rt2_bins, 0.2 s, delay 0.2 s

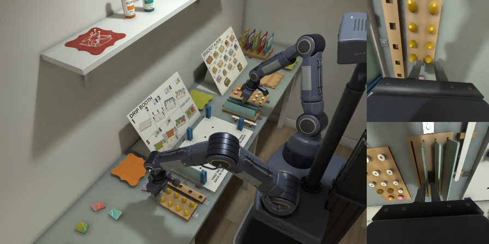R 451 -355 52, 26 0 -97, 0 100 0, 13. L 498 384 52, 0 0 -100, 0 100 0, 34. Base. Camera 12 834 1097, 43 -58 -69, -83 -55 -6

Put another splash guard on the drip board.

0 128 127 128 128 128 128 255 128 128 128 128 128 128 175 128 128 128
